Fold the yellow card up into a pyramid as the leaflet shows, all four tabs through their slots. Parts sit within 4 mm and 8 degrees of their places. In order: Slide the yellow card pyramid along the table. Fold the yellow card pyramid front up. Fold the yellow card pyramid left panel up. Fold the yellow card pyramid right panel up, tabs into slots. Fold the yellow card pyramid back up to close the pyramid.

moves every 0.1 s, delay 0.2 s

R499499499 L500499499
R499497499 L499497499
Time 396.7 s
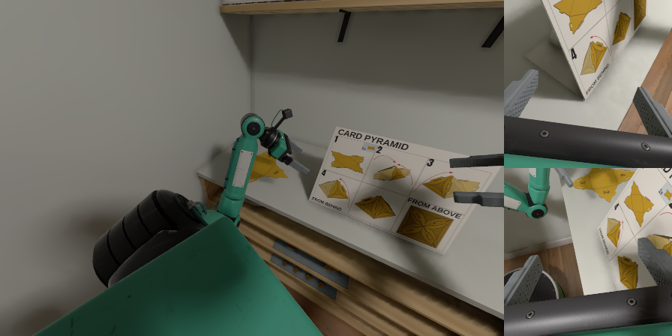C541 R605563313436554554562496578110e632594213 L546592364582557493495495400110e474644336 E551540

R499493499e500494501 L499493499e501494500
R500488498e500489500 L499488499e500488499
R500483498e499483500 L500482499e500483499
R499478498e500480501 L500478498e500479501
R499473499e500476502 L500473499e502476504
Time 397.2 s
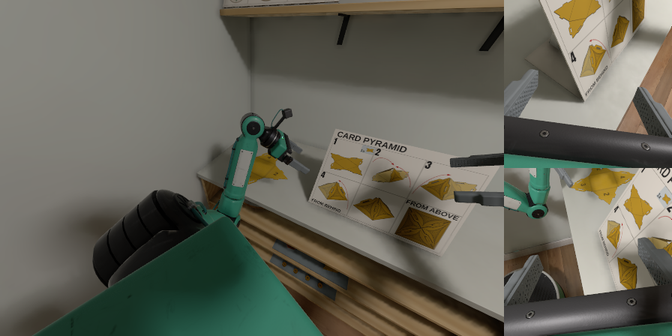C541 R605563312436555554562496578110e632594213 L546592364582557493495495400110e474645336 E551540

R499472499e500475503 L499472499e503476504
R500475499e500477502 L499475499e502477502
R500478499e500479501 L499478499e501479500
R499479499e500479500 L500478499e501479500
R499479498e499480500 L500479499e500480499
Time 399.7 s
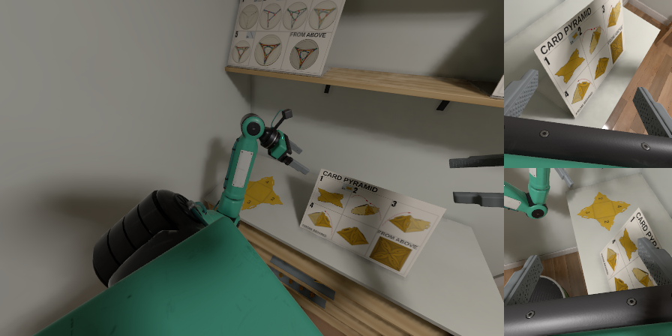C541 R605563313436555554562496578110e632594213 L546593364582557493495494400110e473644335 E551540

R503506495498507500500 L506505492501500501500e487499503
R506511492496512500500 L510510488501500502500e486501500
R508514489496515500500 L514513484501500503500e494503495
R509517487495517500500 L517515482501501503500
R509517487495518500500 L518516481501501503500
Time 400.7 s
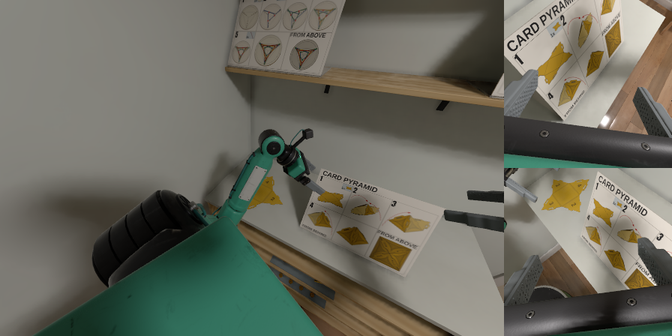C541 R612577305464563569590505543110e634599195 L559605352577563493494496400110e471647331 E551540

R509517486494518500500 L516517482501500503500e514508483
R509517486494518500500 L517516482501500503500
R509517487494518500500 L516516483501500503500
R509517487494518500500 L516517483501501503500
R508518487494518499500 L516517483500501503500
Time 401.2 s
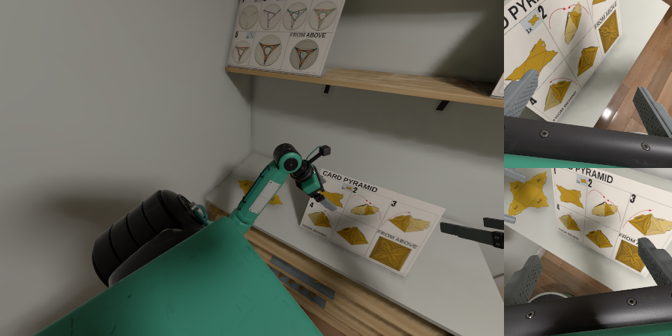C541 R617586298487570570599508510110e635600185 L568614343573568494494498400110e475651324 E551540

R508518486494518499500 L516516483500500503500
R509517486495518500500 L516516483501500503500
R509517486495518500500 L516516483501500503500
R508517485494518500500 L516516483501500503500
R508517485494518500500 L516517484501500503500e512504483
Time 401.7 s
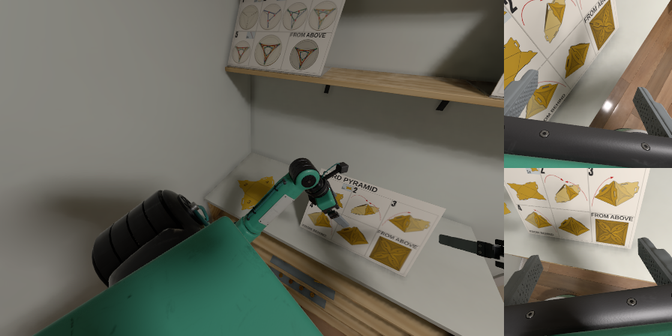C541 R622595292508576565598507480110e634601179 L576622335569572494493498400110e479653318 E551540

R508517485494518500500 L516517484501501503500e518506472
R508517485494518500500e497507503 L516517482501501503500e519506469
R507517485494518499500 L516516482501500503500e519505467
R506515487495517499500 L514515485501500502500e517504471
R505512489495514500500 L511512487500500502500e514502476
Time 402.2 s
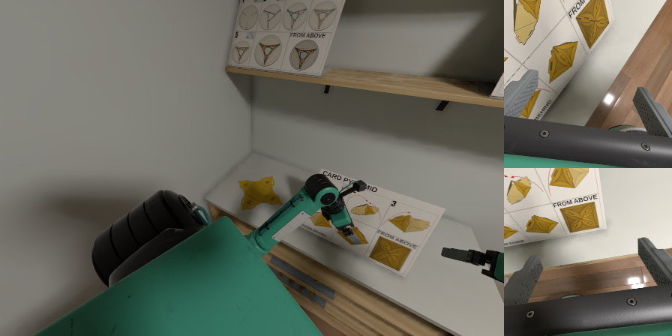C541 R627605284528582549584503446110e633603178 L586633325565576495493500400110e486655307 E551540

R503508492497509500500 L507508491e510501483
Le505499492
R498500499499501500500
R498499500
hold
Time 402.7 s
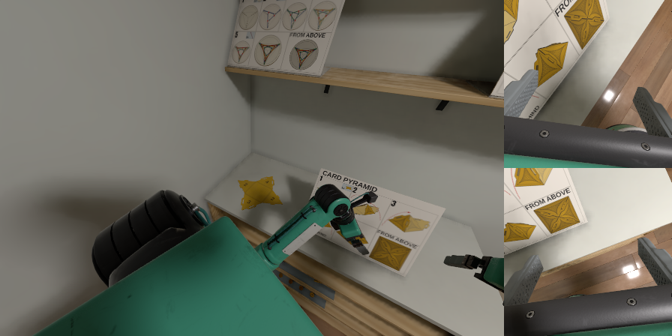C541 R630610280536585539573500432110e632605179 L591637321563578495493500400110e491657296 E551540

L499499500
hold
R498498500
L498498500
hold
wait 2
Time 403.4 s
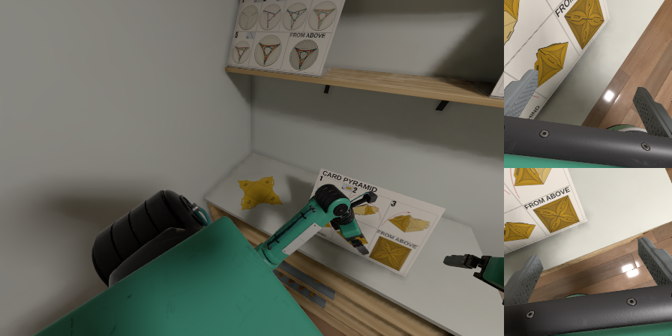C541 R630610280536585538573500431110e632605180 L591637321563578495493500400110e491657296 E551540

B500500502
B501500509
R498499500 B503499519
B504499529
B505499538
B507499547
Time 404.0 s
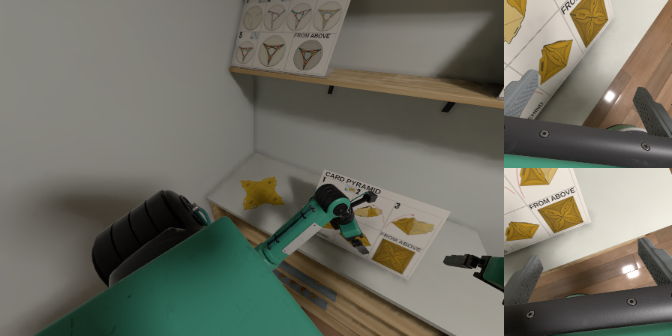C541 R630610280536585538573500432110e633605180 L591637321563578496493500400110e491657297 E551540

B508498555
B508498562
B509498569
B511498575
B511498579
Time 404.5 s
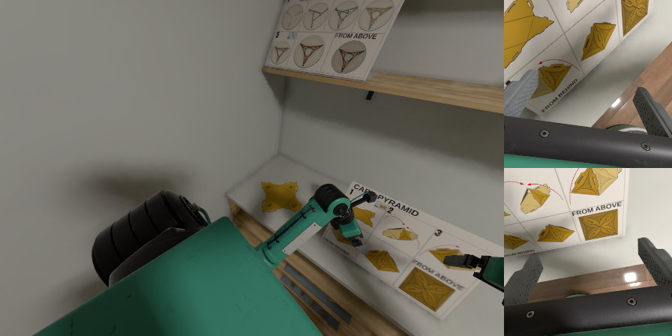C541 R629610280536585538573500431110e632605180 L591637321563578495493500400110e491657296 E551540

B511498581
B511497583
B512497584
B512498582
B511498580
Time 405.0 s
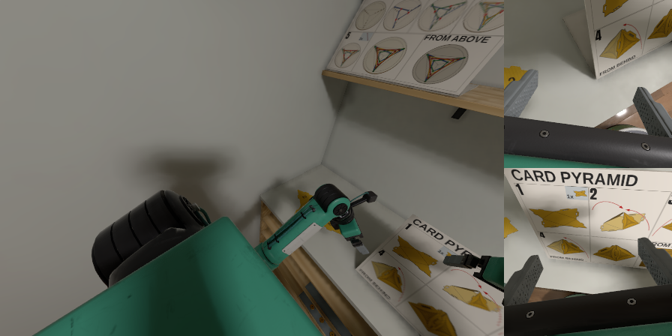C541 R629610280536585538573500431110e632605179 L590637321563578495493500400110e491657296 E551540

B510498576
B510498572
B510498567
B508498559
B507498552
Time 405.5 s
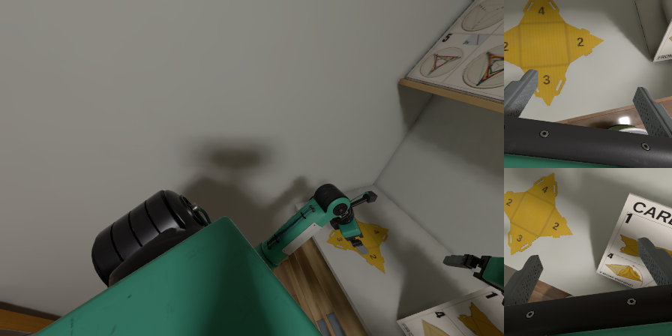C541 R629610280536585538573500431110e632605180 L590637321563577495493500400110e491657296 E551540

B506499543
R498498499 B505499534
B503499524
B502499514
hold
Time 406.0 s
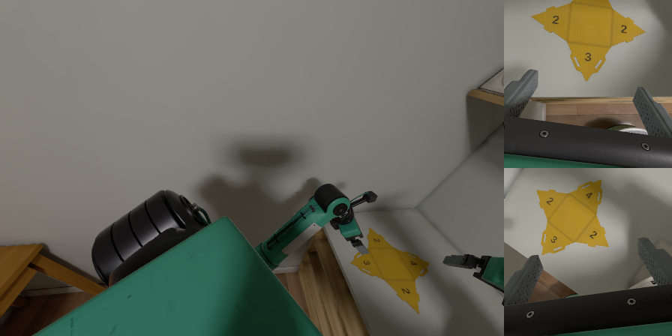C541 R629610280536585538573500431110e632605179 L590637320563577495493500400110e491657296 E551540

hold
hold
hold
hold
E495501
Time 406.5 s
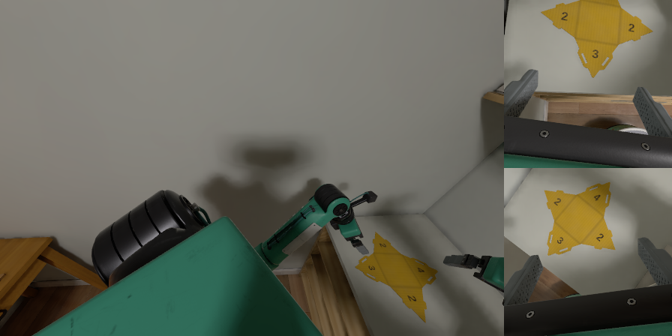C541 R629610280536585538573500431110e632605180 L591637321563578495493500400110e491657296 E551540

E476503
E446508
E412512
E382517
E364519
E359520
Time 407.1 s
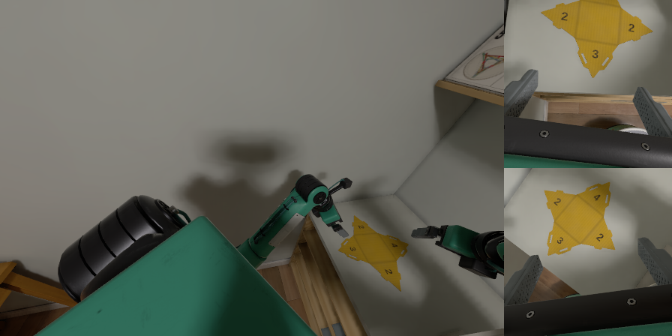C542 R618609302529585544584500445110e639604204 L573636335563578507511500401110e479656294 E541542

E368519
E391515
E425511
hold
hold
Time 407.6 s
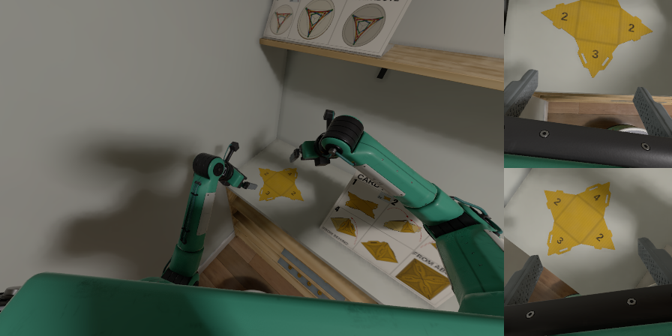C548 R544607361494585552599500512110e623602299 L488634358544578545572500430110e442654266 E501548

hold
hold
hold
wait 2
R497510504498504500460 L502506501499500501460
R495523511495508501460 L505514503498500501460e513500499
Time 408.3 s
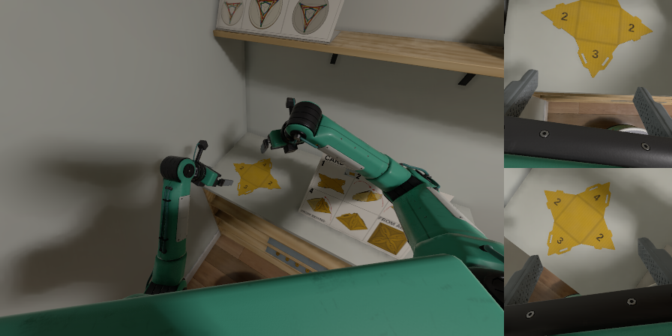C549 R525607366487585551597500526110e611602316 L469634355537578551581500441110e438653258 E493549

R492536518493512501460 L508522506497500502460e523500497
R491542521491515501475 L510526507496499503460
R491545522490516502500 L511528507495499503460
R490545522491516502500 L511527507496499503460
R490546521491516501500 L511527507496499503473
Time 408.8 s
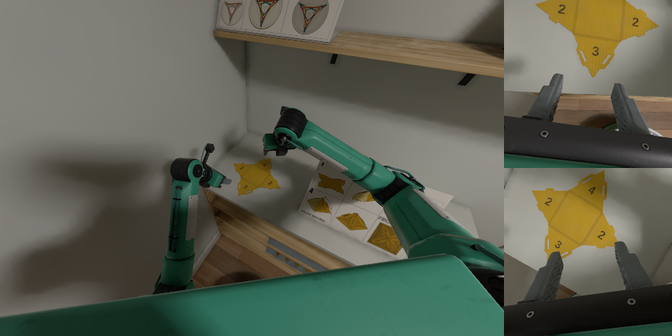C549 R522621374493590544599503510060e604607317 L473642358535581548581500441045e444654257 E493549

R489545521491516501500 L511527506496500503500
R490545522491516502500 L510527507496500503500e502498506
R490545522491516502500 L511527507496499503500e502498507
R489545522491516502500 L510527507496499503500
R489544522491516502500 L511527507496500503500
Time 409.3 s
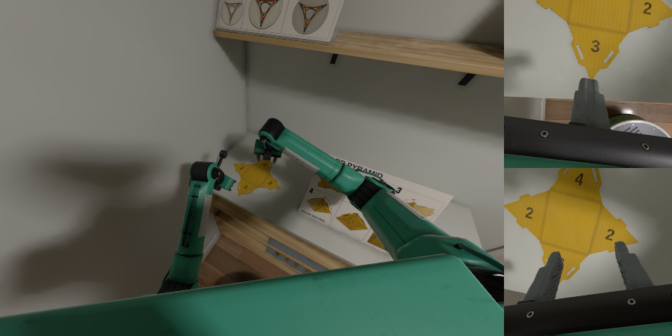C549 R517645386501596528598505480060e590615319 L479657362530586541582500442000e447653257 E493549

R489544522491516502500 L511526507496500503500
R489543522492515501500 L511525507496499503500
R491536518493513501500 L509522505496499502500e503495510
R493527514495510501500 L507517504497500502500e495496510
R496514507497506501500 L503508502499500501500e493498508
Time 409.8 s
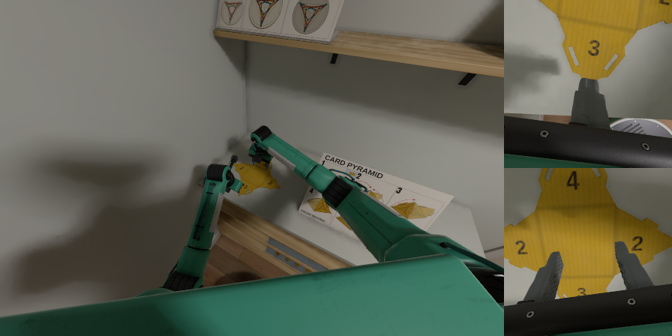C549 R512670398503599510588502452060e571617322 L485672366524591534582500443000e451651261 E493549

hold
R500498499
R501499499501500500500 L500499498
hold
hold
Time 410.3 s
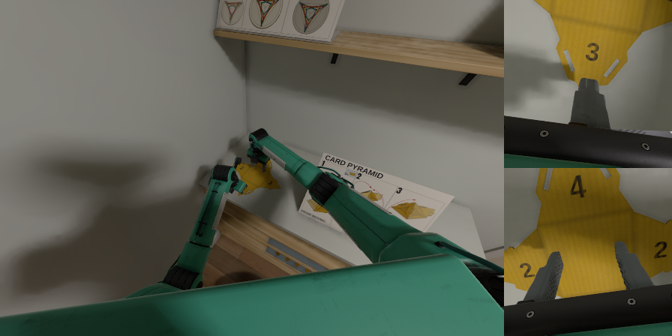C549 R510677401503600503583500444060e562615323 L487676368522592532582500443000e450651263 E493549

R499498500
R499498500 L499500499
hold
R500499499 L499499499
hold
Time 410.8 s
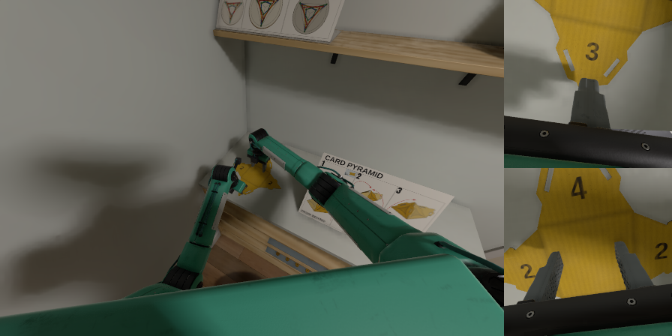C549 R510678402503600504583500444060e562615323 L487677368522592532582500443000e449651263 E493549

hold
R499511497498500502500 L495505491493500505500
R499522496496501503500 L490510483487500509500
R499523496496501502500 L488513479484500511500
R499514498 L489512481483500511500
R500506498 L494512489483500511500
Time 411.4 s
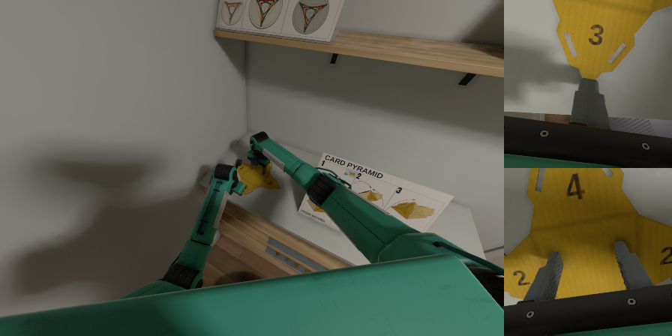C549 R510684401500600500582500443060e560615323 L484680364514597521583500444000e449650264 E493549

L501511499485500510500
L505507505490500507500
L505502507
L505501507
L504497506501501499500
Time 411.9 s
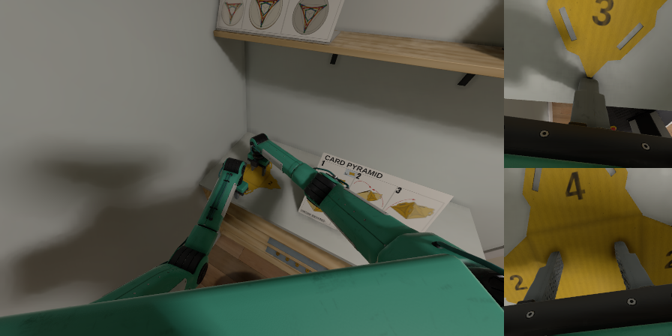C549 R510685402500600500582500443060e558615324 L482685361498600497583500444000e452645275 E493549

L504492505503501498500
L504486505506500496500
L504481505510500493500e494505492
L505479507514500491500
L507478509515500490500
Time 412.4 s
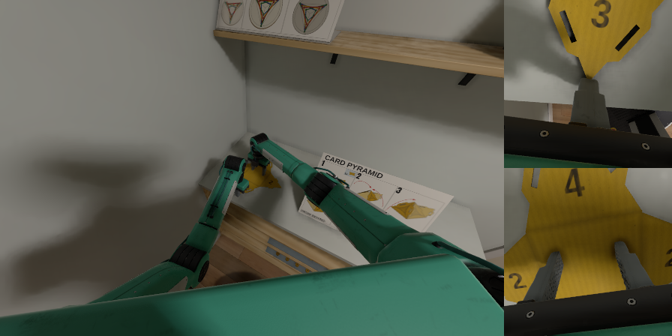C549 R510685402501600500582500443060e558615324 L484681363500600500583500444000e453644276 E493549

L508480511515500490500
L510482514515500490500e492505493
L511485516515500490500e491504494
L512488518514500490500e497503495
L512491518514500490540e502503494
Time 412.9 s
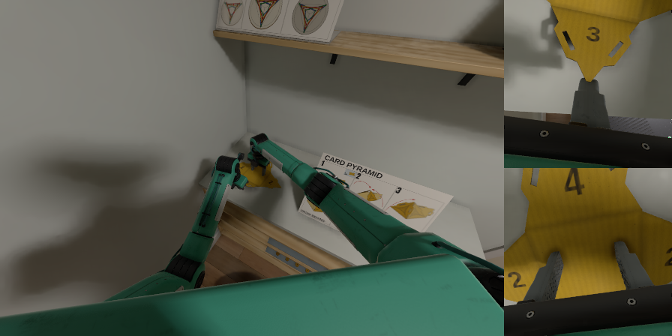C549 R510685402500600500582500443060e558615324 L487672367515596522582500443000e450648270 E493549

L508496512514500491540e499506488
L503501505512500492540
L506509509508500495540
L511516516503500498540e499496510
L508518511501500499540e495496510
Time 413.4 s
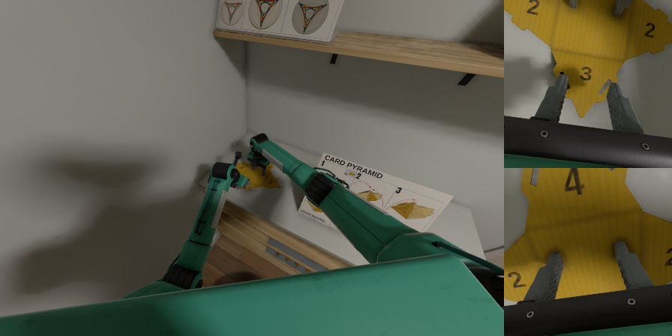C549 R510685402500600500582500443060e558615323 L492669375531584545582500443055e449650264 E493549

L500515500500500500524e494501500
L497509495e497502497
hold
hold
hold
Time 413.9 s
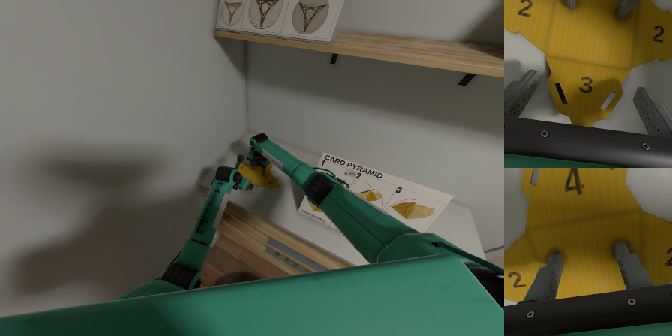C549 R510685402500600500582500443060e558615323 L494676378532583546582500443110e448650265 E493549

hold
L500508501
L500515502
L500514501
L500508499
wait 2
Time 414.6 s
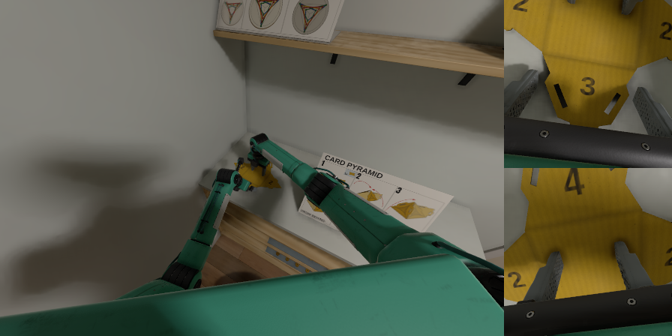C549 R510685402500600500582500443060e558615323 L494681379532583546582500443110e448650265 E493549

L499499500500500500484
hold
hold
hold
R499504495 L499499498
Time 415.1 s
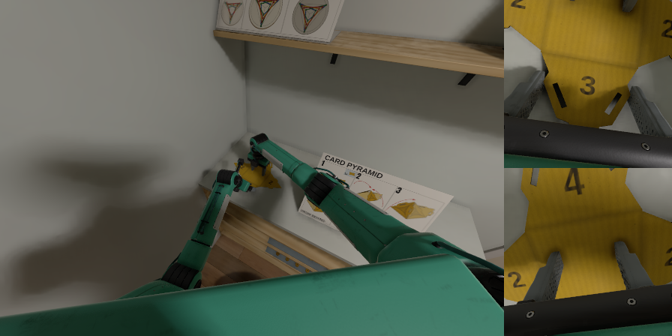C549 R510685402500600500582500443060e558615323 L494682378532583546582500443096e448650265 E493549

R497498486500499500500 L498499488500499500500e505504488
R494492474500497500500 L495498475500498500500e511509473
R491491463500496500500 L494498461500496500500
R488494455500495500500e516521482 L492497453500495500500
R487498452499495500500 L491499451500495500500e506510451
R487500454499496500500 L490501453500496500500e508507452
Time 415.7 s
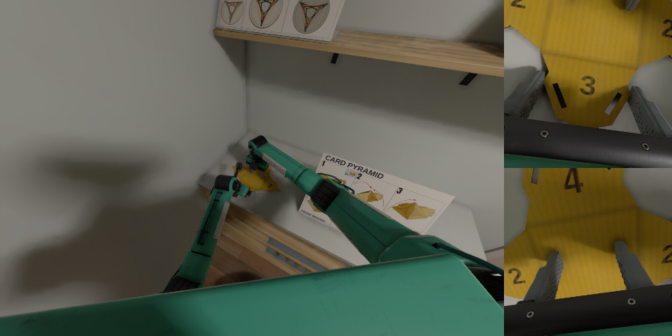C549 R508683392500600501584500446060e565620319 L493681369531583547584500445096e451654254 E493549

R489501463499496500500 L493502461500496500500
R492503473 L495501472e508501471
R496507486500499500500 L498501485501499500500e508499484
R498510494500499500500 L499500496502499500500
R500507498 L501496502505500498500
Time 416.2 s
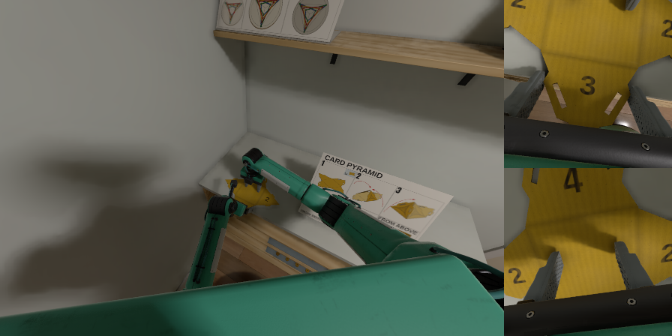C549 R502684373500600500588500452060e571630311 L489682348528583549588499452096e454657232 E493549

L502492504510500495500
L503491507513500493500
L504491508514500492500
L505491510515500492500e499500488
L505493510516500492500e505499488
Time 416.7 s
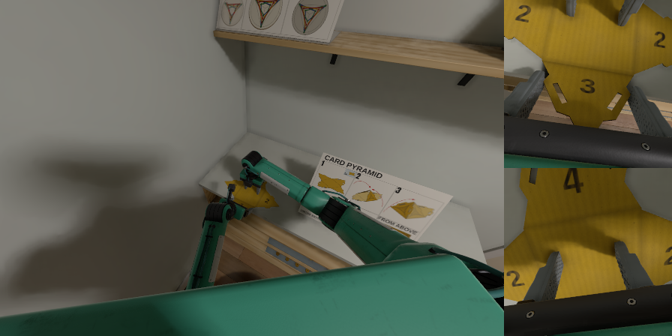C549 R501686372500600500588500452060e571630311 L490680349532574559588500452096e454657226 E493549

L505495511516500492500
L506496512515499492500
L505499512514499492500
L504500510512500493490
L502501506508500496500
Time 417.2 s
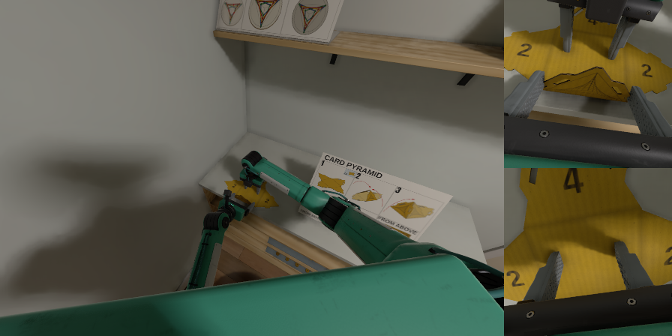C549 R501686372500600500588500453060e571630311 L492676354542550576588500452096e453657221 E493549

R500502499
R500497499
R497491500499500500540
R483487505500500500540
R466487510500500499540
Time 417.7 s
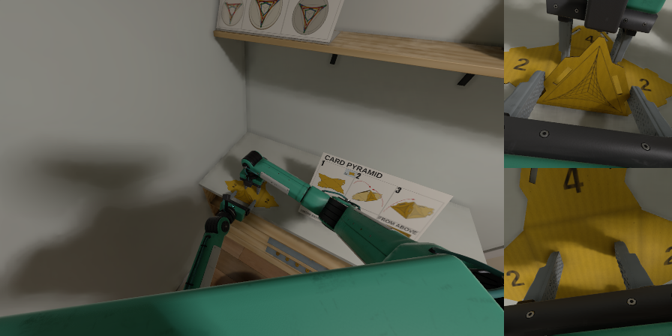C549 R501685372500600500588500452060e571630311 L494676357545537581588499452095e448658221 E493549

R454491514
R450495516499500498500
R454499515
R462501512500500499500
R479501506
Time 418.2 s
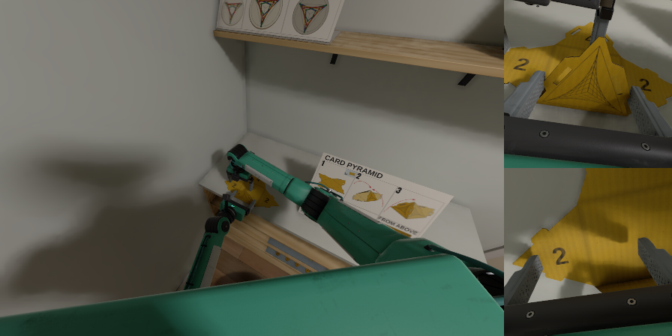C549 R484681377502600498588497452110e553623317 L494676357545537582588499452095e448658221 E493549

hold
hold
hold
hold
hold
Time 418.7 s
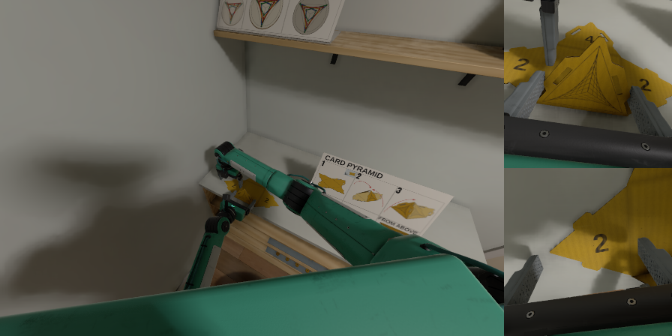C549 R474681381503600498588496452110e540618319 L494676357545537582588499452095e448658220 E493549

R500506500
R501511501
R502512500
R504508498
R506504496
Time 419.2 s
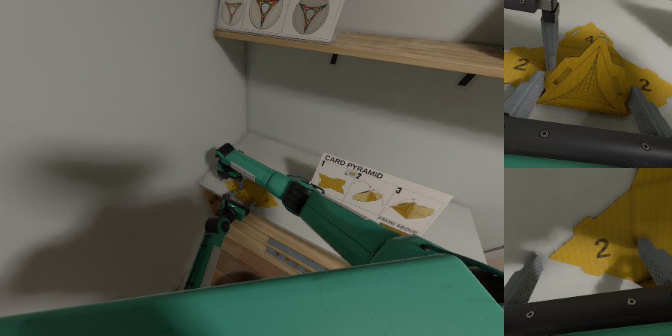C549 R474685381503600498588496452110e539618318 L494676357545537582588499452095e448658220 E493549

R508503495
R509500495
R507497496
R505490497498500497500
R504482497497500496500
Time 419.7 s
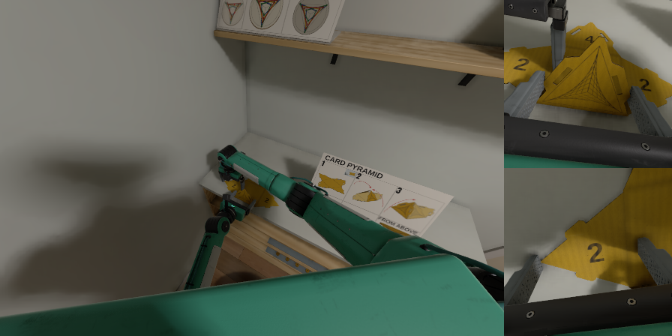C549 R476685380502600499588498452110e543620318 L494676357545537582588499452095e448658220 E493549

R505475496497500494500
R507471494496500492500e498483512
R512469492495500491500e503481514
R517469490495500492500e510482515
R523473487493500493500e516488511
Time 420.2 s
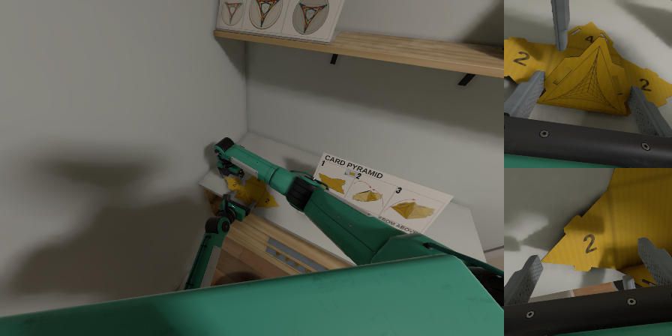C549 R478674379511599494587488453110e543616321 L494676356545537581588499452095e448658220 E493549

R528477485493500495500e523491510
R531484485493501498500e532492509
R532490485494501500500e539491508
R533496484495501501500e541490507
R532500484496501502500e542489505
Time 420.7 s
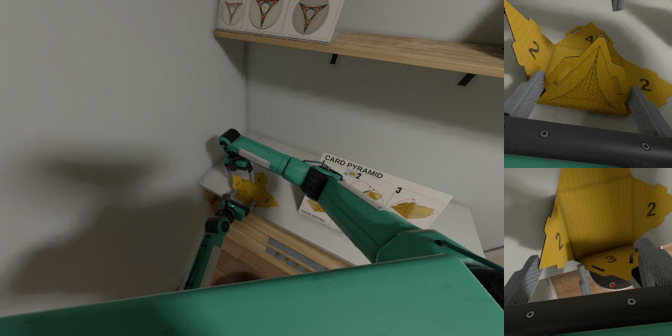C549 R491663372518597484585476454110e554610327 L494676357545537581588499452095e448658221 E493549

R530507483499501505500e545495499
R529515483502501507500e547505491
R527521484504500509500
R522524487505500510500
R516525490505500511500
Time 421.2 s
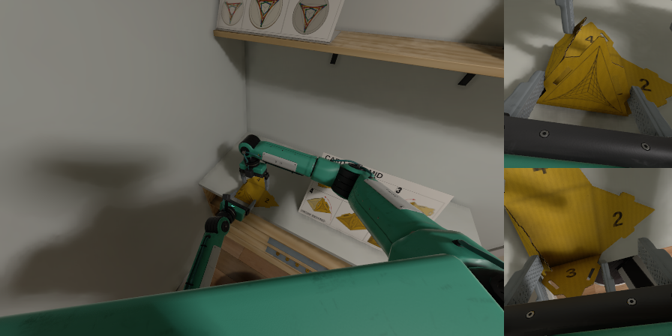C549 R505666365512598483586481453110e578608327 L494675357545537581588499452095e448658220 E493549

R514523491505500510500
R519516488506500506500
R525509484507500501500
R525509484507500499500
R519513486507501499500
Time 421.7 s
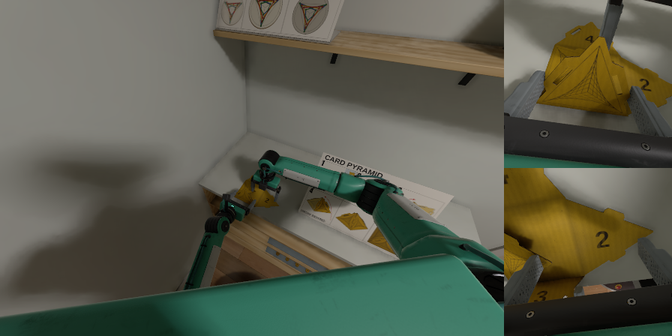C549 R517678359495600494588501453110e597614316 L494675357545537581588499452095e448658220 E493549

R510510492
hold
hold
hold
hold
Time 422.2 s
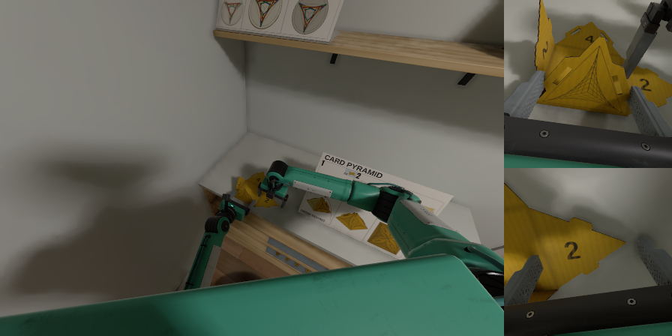C549 R524682354496600501588504452110e607615311 L494675357545537581588499452095e448658221 E493549

hold
hold
hold
hold
R498503500
R497508500
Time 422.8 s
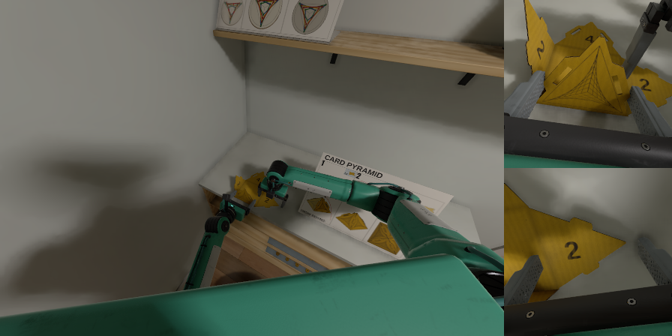C549 R524682354497600501588504452110e607615311 L494675357545537581588499452095e448658221 E493549

R496509500
R495507501
R494504502
R493502503
R492499504
